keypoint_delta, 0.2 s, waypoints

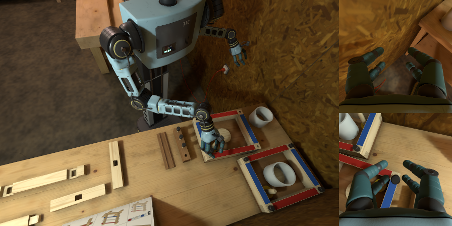R 246 733 214, 35 74 -57, -86 0 -52, 30, tips 18 -23 131, 19 23 131, -19 23 131, -19 -23 131. L 554 756 883, 63 71 -32, -45 -1 -89, 48, tips 19 32 131, 19 -32 131, -19 -32 131, -19 32 131. Base. Camera 906, 3 86 50, 100 -4 0

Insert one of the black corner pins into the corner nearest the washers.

R499500501492499495509499505t500505500i500495500m500496500r500504500 L500500500498500495502500503t500499500i500500500m500500500r500500500 B500500500
